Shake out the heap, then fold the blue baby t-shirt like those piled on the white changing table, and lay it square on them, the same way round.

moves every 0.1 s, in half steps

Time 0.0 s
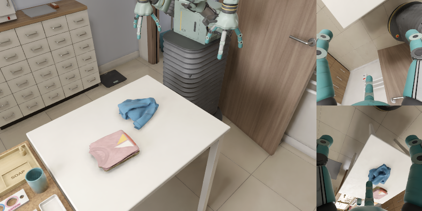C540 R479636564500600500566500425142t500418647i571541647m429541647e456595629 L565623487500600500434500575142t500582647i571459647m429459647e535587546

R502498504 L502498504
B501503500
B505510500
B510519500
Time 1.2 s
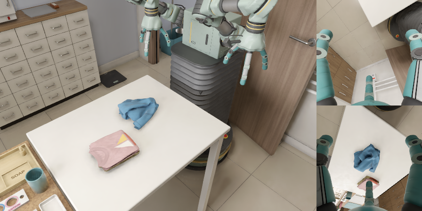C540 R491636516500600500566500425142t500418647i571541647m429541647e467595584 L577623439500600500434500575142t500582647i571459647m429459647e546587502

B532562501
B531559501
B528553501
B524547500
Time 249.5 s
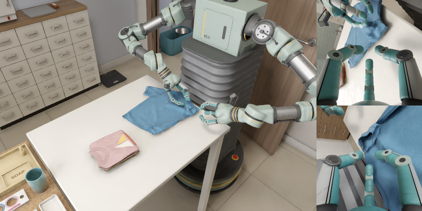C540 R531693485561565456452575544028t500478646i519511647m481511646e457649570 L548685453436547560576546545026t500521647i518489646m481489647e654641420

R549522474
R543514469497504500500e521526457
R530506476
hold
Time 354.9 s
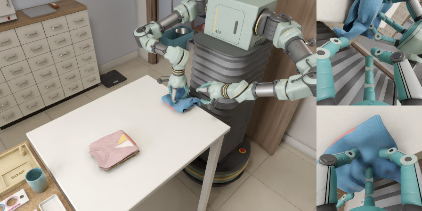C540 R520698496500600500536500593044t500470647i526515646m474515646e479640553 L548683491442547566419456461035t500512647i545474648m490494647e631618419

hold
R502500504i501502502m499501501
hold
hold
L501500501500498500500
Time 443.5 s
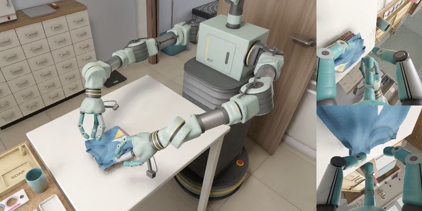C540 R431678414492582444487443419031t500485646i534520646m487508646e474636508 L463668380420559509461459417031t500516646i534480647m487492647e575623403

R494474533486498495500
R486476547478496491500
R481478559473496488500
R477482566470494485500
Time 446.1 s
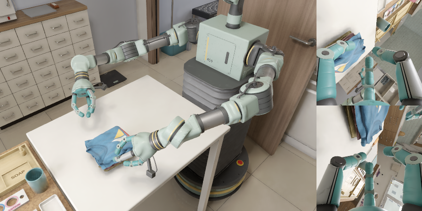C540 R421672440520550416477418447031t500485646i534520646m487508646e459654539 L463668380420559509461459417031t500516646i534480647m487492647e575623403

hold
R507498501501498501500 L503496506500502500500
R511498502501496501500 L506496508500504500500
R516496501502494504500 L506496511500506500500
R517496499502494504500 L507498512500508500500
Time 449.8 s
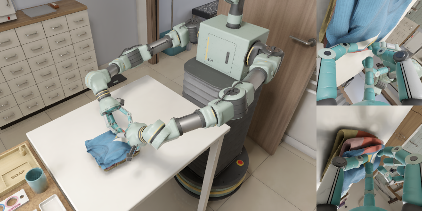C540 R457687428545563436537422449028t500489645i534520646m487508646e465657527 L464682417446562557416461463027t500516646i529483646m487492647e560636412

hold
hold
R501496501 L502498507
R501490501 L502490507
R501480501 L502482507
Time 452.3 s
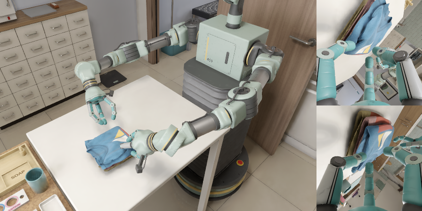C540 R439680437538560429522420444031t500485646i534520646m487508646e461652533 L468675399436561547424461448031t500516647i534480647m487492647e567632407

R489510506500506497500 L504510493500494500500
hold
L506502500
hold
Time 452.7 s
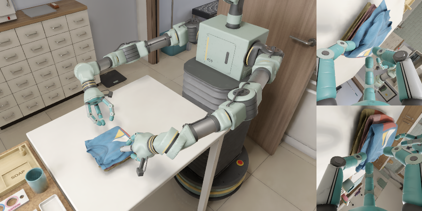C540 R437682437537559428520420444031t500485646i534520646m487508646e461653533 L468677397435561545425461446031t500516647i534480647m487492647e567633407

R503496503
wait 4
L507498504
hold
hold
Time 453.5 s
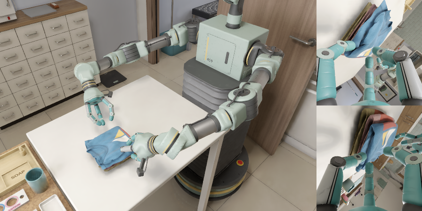C540 R437682437537559428520420444031t500485646i534520646m487508646e461653533 L468677397435561545425461446031t500516647i534480647m487492647e568633407

hold
hold
R503500503496500499500 L504498504
R503502503493500499500 L504500504500498503500
R504504504490500499500 L503502503502498504500
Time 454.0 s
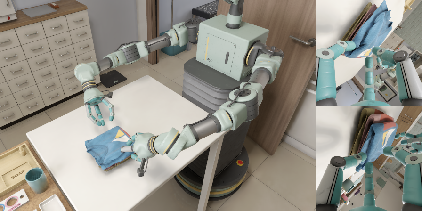C540 R437682437538557427519418446031t500485646i534520646m487508646e461654533 L468677397435561545426460446031t500516647i534480647m487492647e568633406

R504504504490498499500 L503504503503496506500
R506506503489498500500 L503504503503496506500
R504506501487496499500 L504506504503496506500
R506508503486496498500 L503506503504496507500
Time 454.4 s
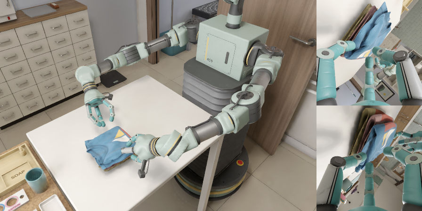C540 R437684437539552424520415451031t500485646i534520646m487508646e462657535 L468679397432558545428459444031t500516647i534480647m487492647e570634405

R503508503484496499500 L503508503504496507500
R506510503484498499500 L503508503504496507500
R504510501484498499500 L503508503503496508500
R507508501484498499500 L502506504503496508500
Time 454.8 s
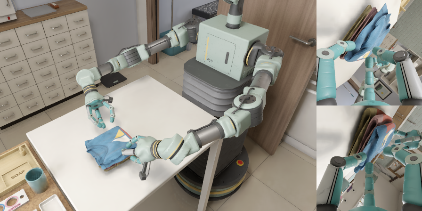C540 R437685437540545421520411459031t500485646i534520646m487508646e462660535 L468680397429554545431458441031t500516647i534480647m487492647e572637404

R507508501486496498500 L502508504504496507500
R507508501487496499500 L499506504503496506500
R506506500490498499500 L499504504
R506504500492498500500 L499504504502498504500
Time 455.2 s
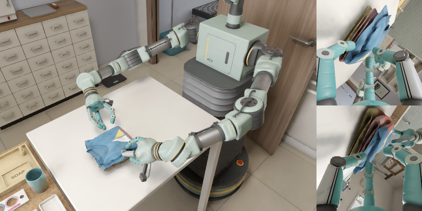C540 R438687436542540419520408466031t500485646i534520646m487508646e463663535 L467682397426551544433457439031t500516647i534480647m487492647e573639403

R508502500 L499502504
R510500498 L499502504
R513500495497500500500 L497498506
R514498491 L495498511
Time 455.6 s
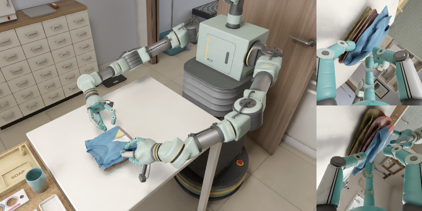C540 R439688435543538418520407468031t500485646i534520646m487508646e464664534 L466682397426550544434457439031t500516647i534480647m487492647e573640404

R517498488 L492498514
R519496485500500500500 L491498516
R522496485 L489498515
R521496487 L491496513
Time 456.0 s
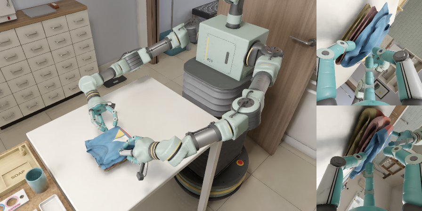C540 R441688433543537418520407468031t500485646i534520646m487508646e465665533 L464683399426550544434457439031t500516647i534480647m487492647e571641404

R518498489 L492496512
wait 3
R504496501
hold
hold
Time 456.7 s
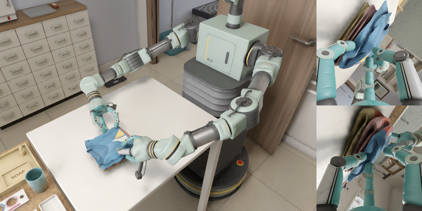C540 R442688431543538418520407468030t500485646i534520646m487508646e465665533 L463682400426550544434457439031t500516647i534480647m487492647e570641405

R502496504 L507496501
R497496509 L510496498
R495494511 L513496495
R492494514 L514494494
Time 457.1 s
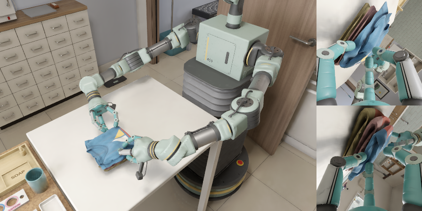C540 R442688432543538418520407468031t500485646i534520646m487508646e465665533 L464682399426550544434457439031t500516647i534480647m487492647e571641405

R492492514 L517494491
R489492515 L518492489
R488492516 L519492488
R486492515 L519490488
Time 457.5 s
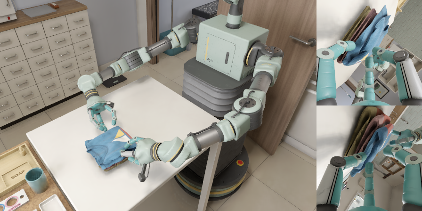C540 R439687434543538418520407468031t500485646i534520646m487508646e464664533 L466682397426550544434457439031t500516647i534480647m487492647e572640404

R488492513 L521490489
R488492507500502500500 L522488491
R489494503500504500500 L524486492
R486494500500508500500 L525482491500498500500
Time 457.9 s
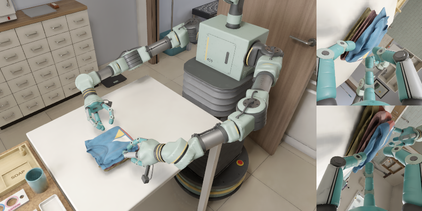C540 R437686435542537417520407468031t500485646i534520646m487508646e464662532 L469680395426550544434457439031t500516647i534480647m487492647e575639402

R481494496500512500500 L525480494500498497500
R479494494503518500500 L528478493
R474494490503522500500 L530474498498498496500
R474494487503526500500 L531472499496496496500
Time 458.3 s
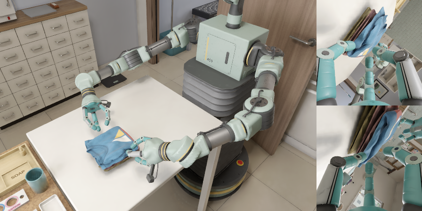C540 R432686433533538414516408465031t500485646i534520646m487508646e464662533 L473677393426552543434457438031t500516647i534480647m487492647e579637400

R473494483501526499500 L533470500497496494500
R474494478501526499500 L534468502497496494500
R475496477501526499500 L535466503497496494500
R476498472503526500500 L538464503497496494500
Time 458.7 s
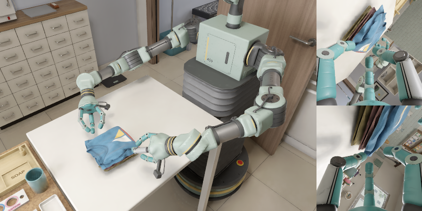C540 R426686429521539410510408462031t500485646i534520646m487508646e464663533 L479672393426555540435458437031t500516647i534480647m487492647e586631397

R478500471503526500500 L540464507497496494500
R478500468503526500500 L543462510497496494500
R483500471501522499500 L541462511
R488500475501518499500 L541464511497498494500e532462498
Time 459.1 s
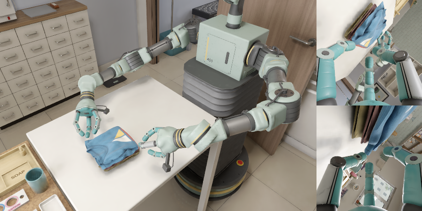C540 R422686424509540409504408460031t500485646i534520646m487508646e465663530 L485667393427557537435459436031t500516647i534480647m487492647e594625396

R497500483 L539466511498498496500e528464499
R504498487 L537468513498496496500
R511498488500502500500 L534472513498496496500
R514496488 L532476513
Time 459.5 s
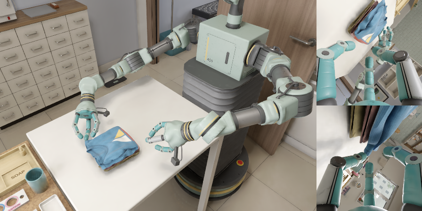C540 R422687421506541409503409459031t500485646i534520646m487508646e466663527 L491662395428559535435460435031t500516647i534480647m487492647e601619395

R515496490 L527478512498498496500
R515496492e511506483 L524482512
R515496492 L520482511499498499500
R515496492 L519484509499498499500
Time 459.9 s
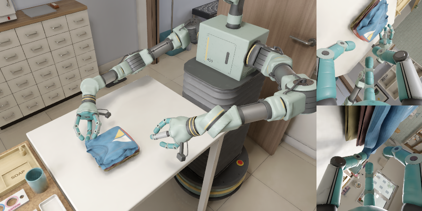C540 R423687419506541409503409459031t500485646i534520646m487508646e467664526 L495660396428561534435460435031t500516647i534480647m487492647e605615395

R514496494 L516486509
R511496494 L514488508
R510496495 L512490508499498499500
R508496497 L510490507
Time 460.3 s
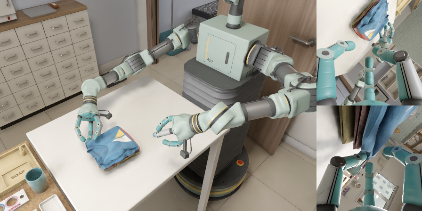C540 R425687417506541409502409459031t500485646i534520646m487508646e468664525 L497658397428561533436460434031t500516647i534480647m487492647e608614395

hold
R506496503
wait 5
R503496506
R502496507 L499496504
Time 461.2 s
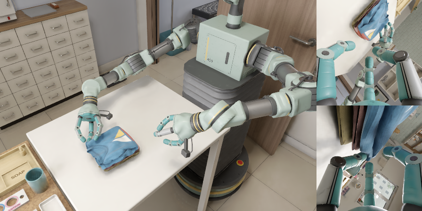C540 R425687417506541409503409459031t500485646i534520646m487508646e468664524 L498658397428561533436460434031t500516647i534480647m487492647e609613395

hold
hold
L500498503
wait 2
R499496510
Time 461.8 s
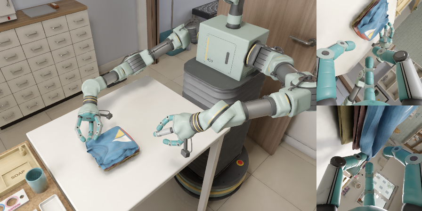C540 R425687417506541409502409459031t500485646i534520646m487508646e468664525 L497658397428561533436460434031t500516647i534480647m487492647e608613395

R496496516
R491494524
R487494529
R486492533
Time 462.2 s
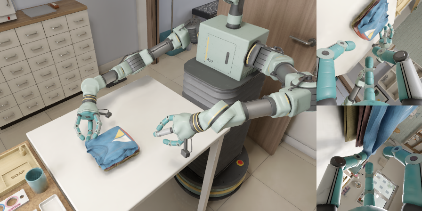C540 R423687420506541409502409459031t500485646i534520646m487508646e467664527 L497658397428561533436460434031t500516647i534480647m487492647e608613395

R484490537
R486484542503498500500
R489478541504496501500
R493474540507494501500
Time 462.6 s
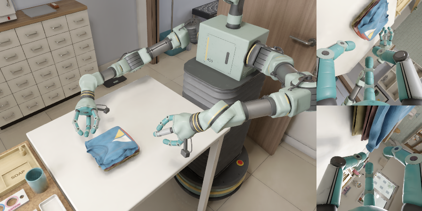C540 R421685426506542409503409458031t500485646i534520646m487508646e465664532 L497658397428561533436460434031t500516647i534480647m487492647e608613395

R497472535507494501500
R500474530506494500500
R502478521504494501500
R503484514
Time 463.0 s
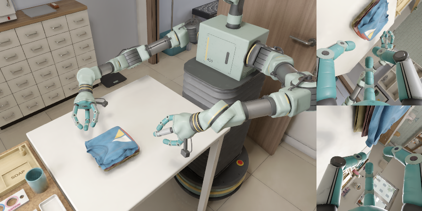C540 R420681430509545411505411455031t500485646i534520646m487508646e463661535 L497658397428561533436460434031t500516647i534480647m487492647e608613395

hold
R503496506500500500500
hold
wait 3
R503496500
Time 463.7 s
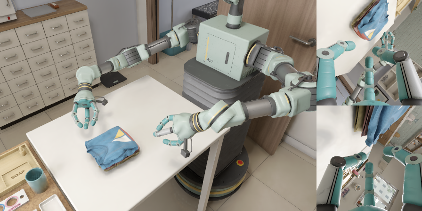C540 R420681431510545411505411455031t500485646i534520646m487508646e462660536 L497658397428561533436460434031t500516647i534480647m487492647e608613395

hold
hold
R503498503
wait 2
R503492511t500485500i492495500m487507500 L503496503t500514500i492505500m487493500
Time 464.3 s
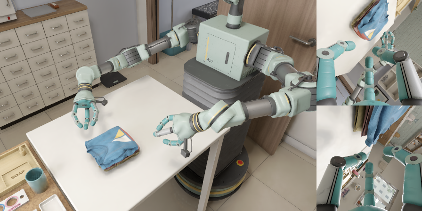C540 R420681431510545411505411455031t500485646i534520646m487508646e462660535 L497658397428561533436460434031t500516647i534480647m487492647e608613395

R503486517503498500500t500477500i499499500m480511500 Lt500523500i499501500m480489500
R505480524t500475500i508504500m475515500 L504494501t500525500i508496500m475485500
R505476527504496501500t500475500i516509500m477514500 Lt500525500i516491500m476486500
R507474531504496501500t500483500m484509500 L506494503
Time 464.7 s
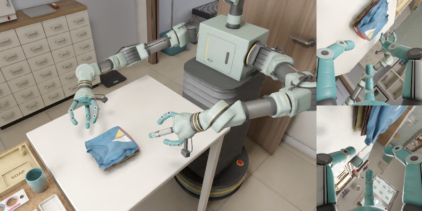C540 R420679434511547412506412454071t500457647i538522646m463522647e461660538 L498657397428562533436460434071t500543647i538478647m463478647e609613395

R507472534504496501500 L506494503
R510468539506494500500i503502500 L506494503
R510466545507494501500 L507492501
R513462548507494501500 L509492503
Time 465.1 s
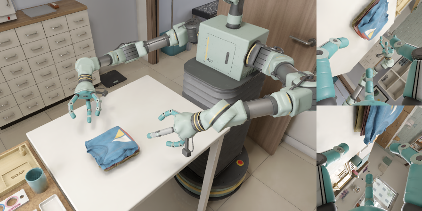C540 R422674439513550414507413451089t500448647i546526646m454526647e459657544 L498657397428562533436460434089t500552647i546474647m454473647e609613395

R514460552507494501500 L510492501
R519458553507494501500 L511492502
R522456553507492501500 L510490501
R526456554509492503500 L511490502
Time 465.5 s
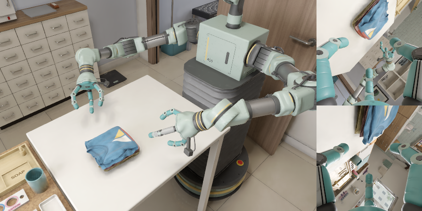C540 R424668448515553417510415448089t500447647i546526646m454526647e457654552 L500656397428561533436460434089t500553647i546474647m454473647e611612395

R527456553509492503500 L511490502
R527458553507494501500 L511492502
R530460550507494501500 L511492502
R530464547507494501500 L510492501
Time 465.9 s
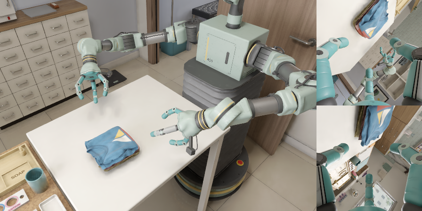C540 R429662456518557420512418444089t500447647i546526646m454526647e455650559 L501655397428561533436460434089t500553647i546474647m454473647e612612395

R530466544507494501500 L510492501
R528470540506494500500 L510490501
R525474535504496501500 L510492501
R524476530504496501500 L509492503
